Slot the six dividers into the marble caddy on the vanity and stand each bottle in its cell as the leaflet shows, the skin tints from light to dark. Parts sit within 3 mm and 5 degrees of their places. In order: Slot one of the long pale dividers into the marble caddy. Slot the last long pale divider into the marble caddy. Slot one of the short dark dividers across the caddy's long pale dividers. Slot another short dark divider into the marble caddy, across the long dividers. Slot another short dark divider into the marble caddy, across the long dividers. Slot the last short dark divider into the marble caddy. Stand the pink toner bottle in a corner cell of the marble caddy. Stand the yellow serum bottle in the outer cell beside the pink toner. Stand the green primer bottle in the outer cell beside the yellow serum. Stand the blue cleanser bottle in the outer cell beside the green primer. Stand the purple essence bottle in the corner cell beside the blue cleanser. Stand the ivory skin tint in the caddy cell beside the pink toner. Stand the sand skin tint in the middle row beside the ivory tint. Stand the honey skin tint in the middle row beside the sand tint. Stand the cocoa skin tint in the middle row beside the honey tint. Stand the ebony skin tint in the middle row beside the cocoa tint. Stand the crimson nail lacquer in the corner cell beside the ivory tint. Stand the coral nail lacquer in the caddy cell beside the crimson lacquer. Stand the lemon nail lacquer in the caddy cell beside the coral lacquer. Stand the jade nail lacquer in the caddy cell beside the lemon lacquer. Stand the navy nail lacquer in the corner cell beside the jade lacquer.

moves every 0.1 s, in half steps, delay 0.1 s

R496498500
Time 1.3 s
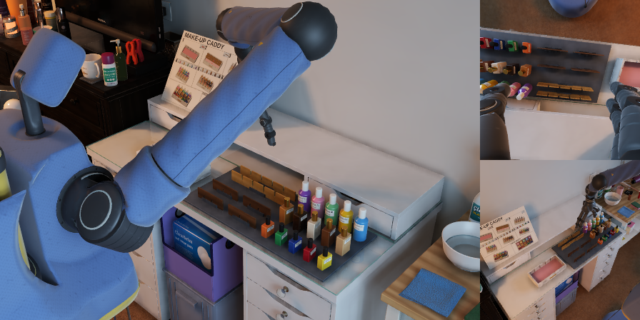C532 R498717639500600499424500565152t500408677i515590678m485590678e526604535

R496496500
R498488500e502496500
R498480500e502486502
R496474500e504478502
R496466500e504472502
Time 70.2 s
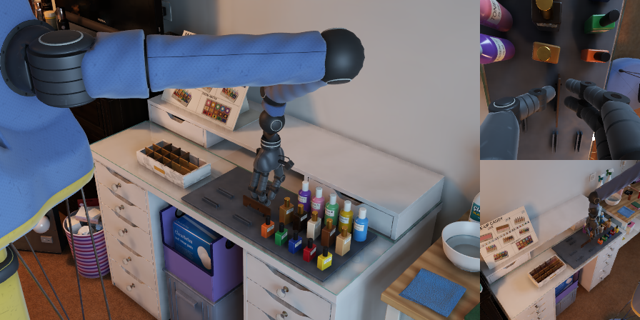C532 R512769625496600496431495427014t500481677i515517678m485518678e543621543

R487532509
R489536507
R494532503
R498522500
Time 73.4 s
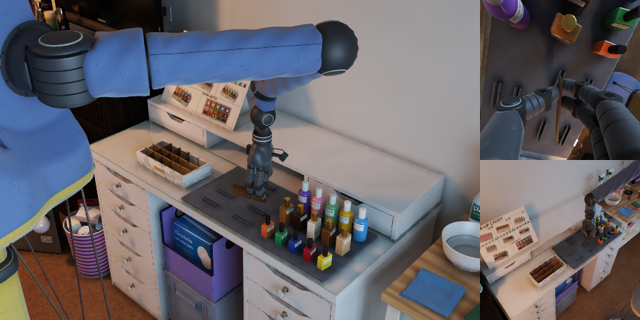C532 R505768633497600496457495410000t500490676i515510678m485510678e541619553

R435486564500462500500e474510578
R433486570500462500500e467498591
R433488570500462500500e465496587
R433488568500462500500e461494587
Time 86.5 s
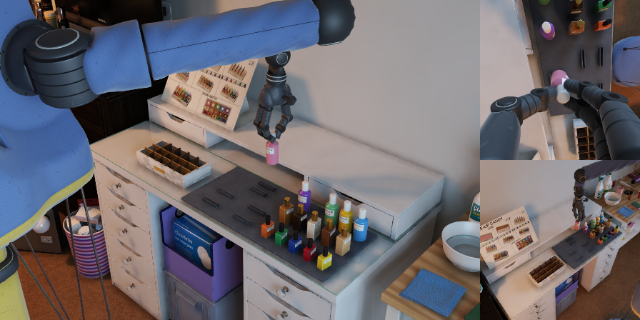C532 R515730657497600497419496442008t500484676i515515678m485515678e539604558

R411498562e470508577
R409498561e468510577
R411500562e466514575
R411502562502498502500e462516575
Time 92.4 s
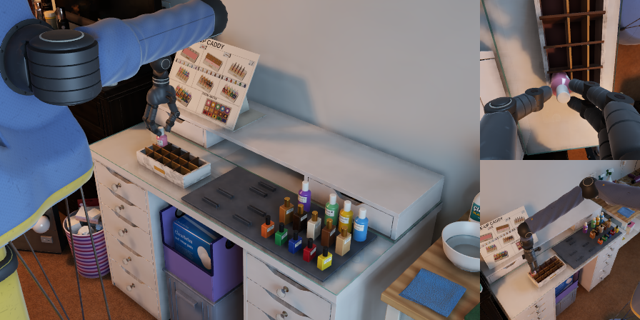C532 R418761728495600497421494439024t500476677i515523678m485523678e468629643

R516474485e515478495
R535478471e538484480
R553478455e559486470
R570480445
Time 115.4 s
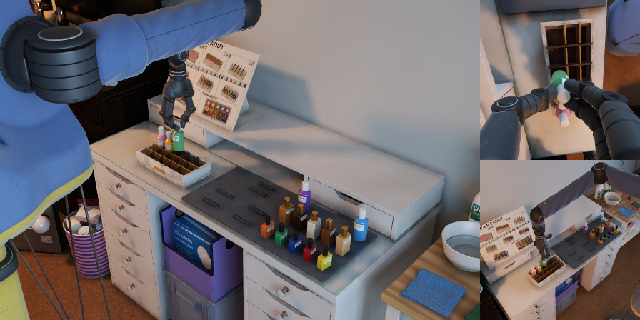C532 R435749711495600495421494439008t500485676i515515678m485515678e491619629

hold
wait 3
R498496498
hold
hold
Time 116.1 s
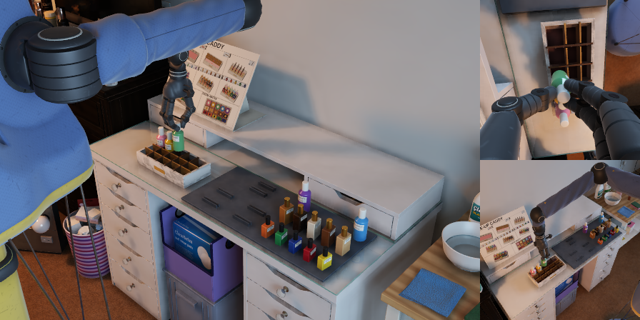C532 R435749711495600496421494439008t500485676i515515678m485515678e491620629

hold
R498506498500502500500
R498514498500502498500
R498524500500502498500
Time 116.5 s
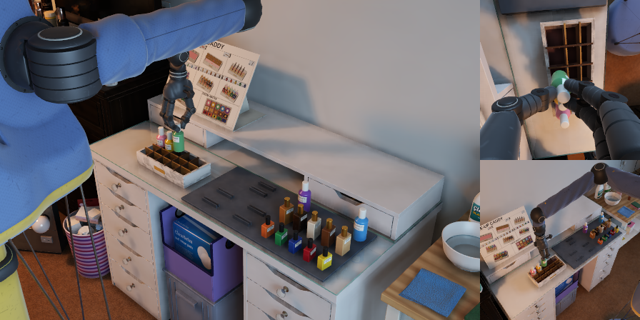C532 R436750711495600496421494439008t500485676i515515678m485515678e491620629

R498530500
R498538498
R496540498
R498534500
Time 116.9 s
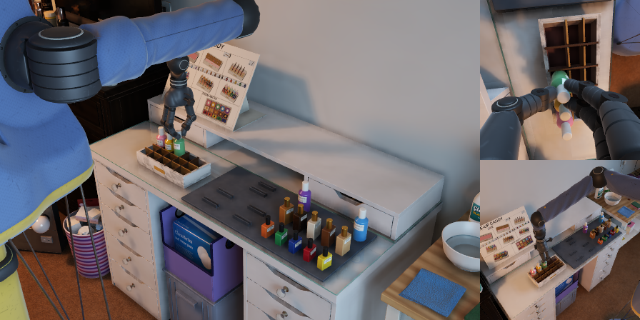C532 R436758711496600495420494440008t500485676i515515678m485515678e490625630

R498524500
R496510498
hold
hold
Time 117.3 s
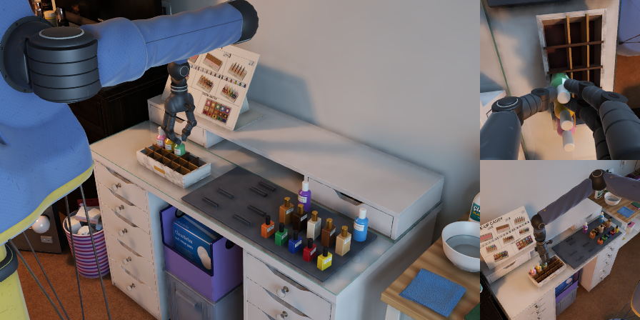C532 R436762711496600496420494440008t500485676i515515678m485515678e489629630

hold
R496502500t500505498i500496498m500496498
Rt500499500i500499500m500499500
Rt500498500i500501500m500501500
Rt500497500i500503500m500503500
Rt500497500i500504500m500504500
Rt500493500i500507500m500507500
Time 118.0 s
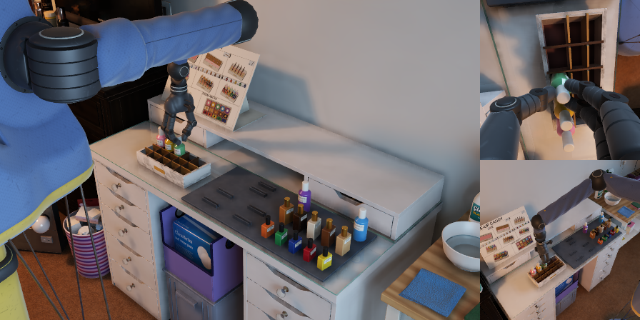C532 R436763711496600496420494440012t500482677i515517678m485517678e489629630

Ri500506500m500506500
Rt500496500i500503500m500503500
hold
hold
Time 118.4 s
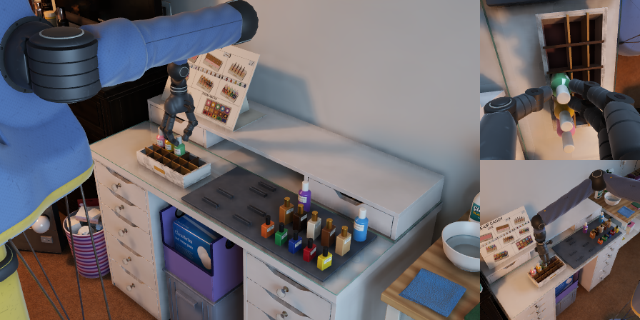C532 R436763711496600496420494440025t500476677i515523678m485523678e489629630

R498486500
R498468500
R502450496
R513438489e519462488
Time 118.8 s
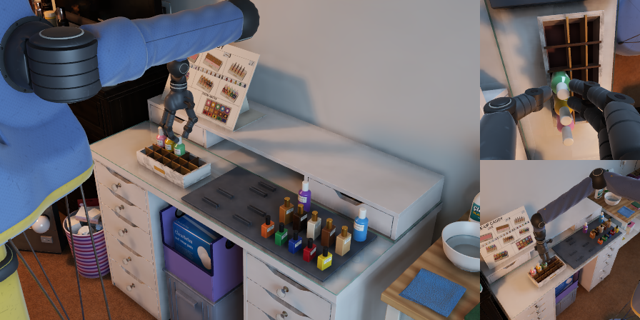C532 R436758711496600496420494440024t500476677i515523678m485523678e489627630

R535434475e534454477
R554440461
R571452449
R580470442
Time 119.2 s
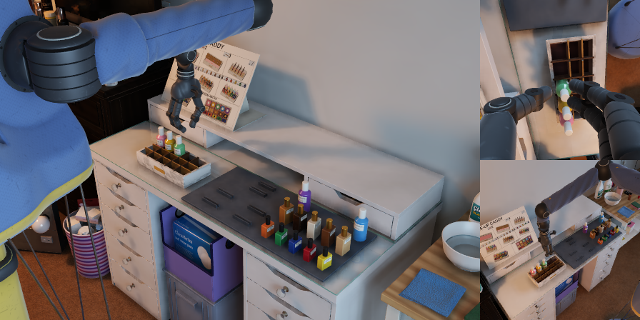C532 R445745704496600497420495440024t500476677i515523678m485523678e498617623

R585482438500502500500
R583494436e563490432
R581500436e557490433
R583502434e553496431
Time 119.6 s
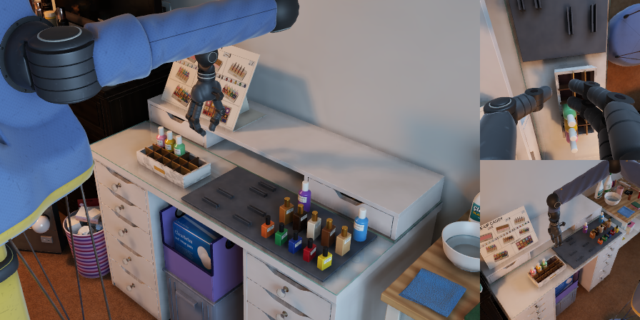C532 R464743690496600497420495440024t500476677i515523678m485523678e513613607

R583502434e551498429
R585504434
R583508434498502500500
R585504436
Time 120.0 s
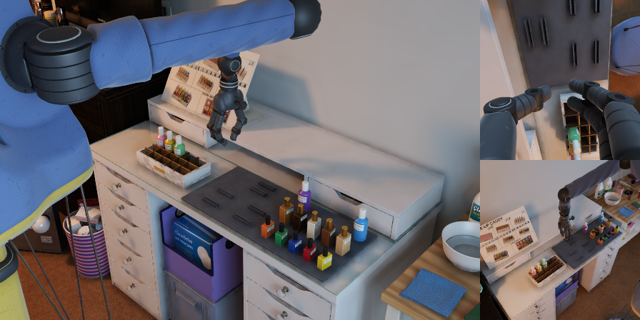C532 R483744675496600497420495441024t500476677i515523678m485523678e525612590

R581504436500500498500e540498426
R581504436e535494427
R583504436500502500500e534498425
R585504436e529498427
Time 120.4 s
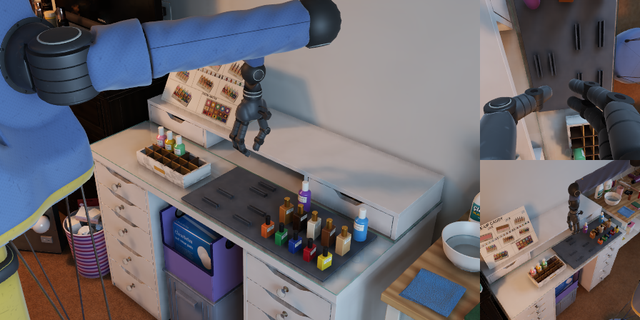C532 R502746661496600497419495441024t500476677i515523678m485523678e534611573

R585506434
R583502436
R583500436500502498500
R583502436
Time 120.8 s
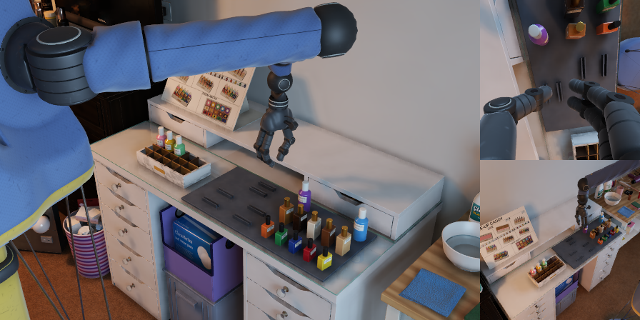C532 R521747646496600497419495442024t500476677i515523678m485523678e540610555

R585502436e514500437
R583502436e512496441
R583502436e512502437
R585502436e510504439
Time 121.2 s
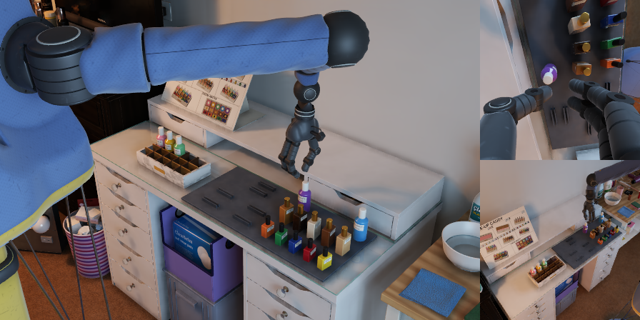C532 R540748632496600497419495442024t500476677i515523678m485523678e543610540

R583502436500502498500e508502444
R585500436
R585502436
R583504436
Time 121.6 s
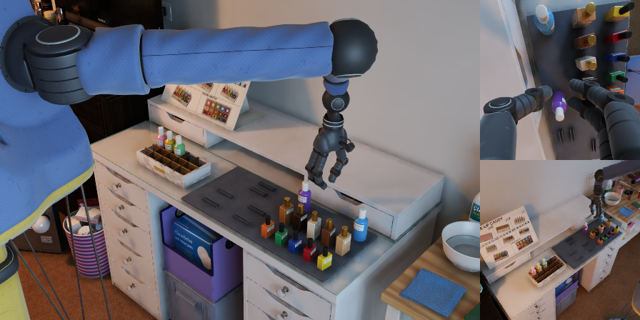C532 R559749617496600498418496443024t500476677i515523678m485523678e545610526

R583502438
R578502439500502498500e501504470
R565504448e503508474
R550504461e502524480
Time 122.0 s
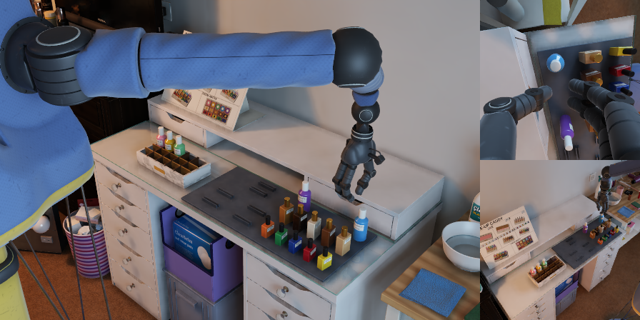C532 R577751603496600498418496444024t500476677i515523678m485523678e545611517

R531502475500500498500e501524488
hold
hold
hold
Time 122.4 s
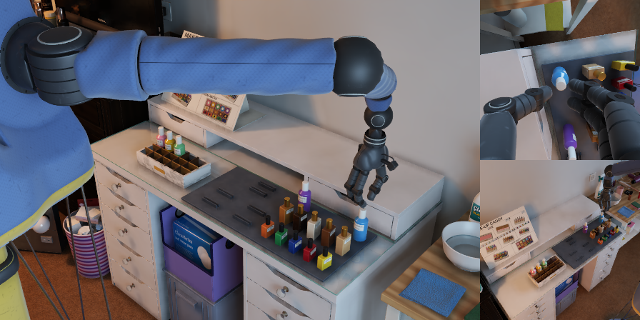C532 R583752599497600498418496444024t500476677i515523678m485523678e545614512

hold
hold
hold
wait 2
R496514502
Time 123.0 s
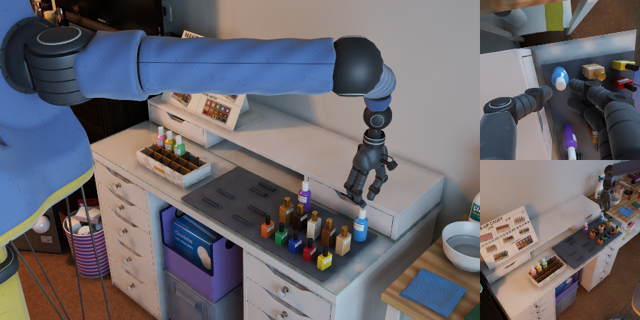C532 R583752599497600498417496444024t500476677i515523678m485523678e545614512

R496534502
R498544500
R498544500
R498530500
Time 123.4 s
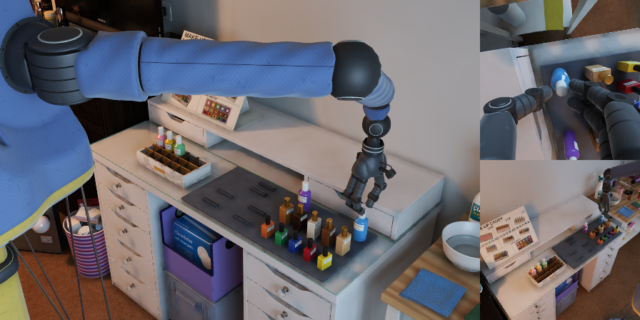C532 R583760599497600498417496444024t500476677i515523678m485523678e545617515

R496514500
R496502500
hold
hold
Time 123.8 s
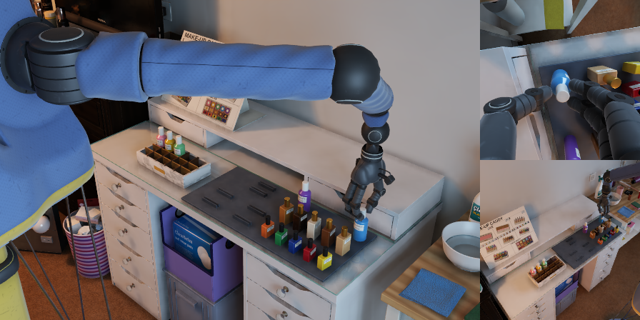C532 R583764599497600498418496444024t500476677i515523678m485523678e545620517

Rt500505500i500495500m500496500
hold
Rt500505500i500495500m500496500
R498496500t500505500i500495500m500496500
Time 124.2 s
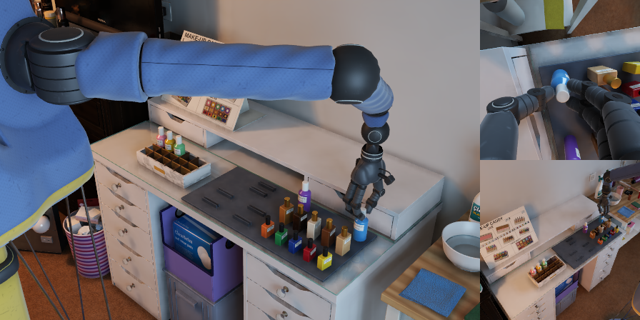C532 R583764599497600498418496444017t500480677i515519678m485520678e545620516

Rt500505500i500495500m500496500
Rt500505500i500499500m500496500
Rt500500499m500496500
Rt500499499i500500499m500495500
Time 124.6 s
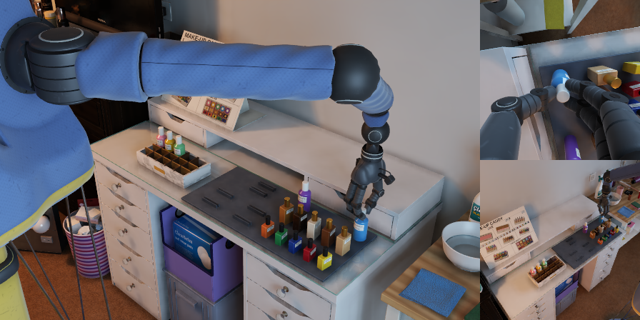C532 R583764599497600498418496444011t500483677i515518679m485516678e545620517

Rt500506498i500494498m500498499
Rt500511496i500492497m500497498
Ri500492498m500497498
Rt500509497m500495498
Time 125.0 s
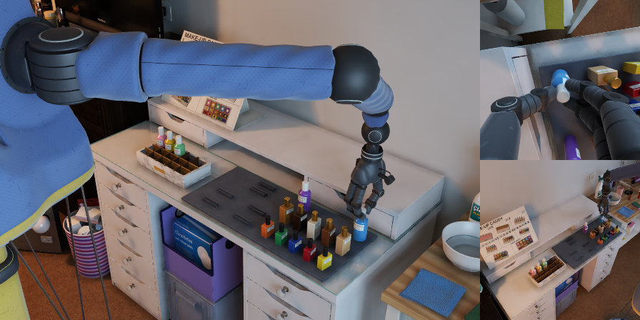C532 R583764599497600498418496444009t500484676i515517678m485515678e545620517

R496486500
R494470501i500492497
R481454508i500491497
R464444519
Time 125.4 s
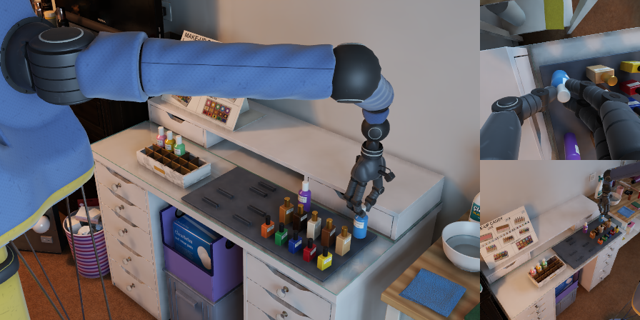C532 R582760600497600498417497444009t500485677i515517679m485515678e545619515

R445442527t500510496i500490496m500494497e499476506
R428446539t500511495i500489496m500493497
R415454546498498502500t500512495m500492497
R411464549
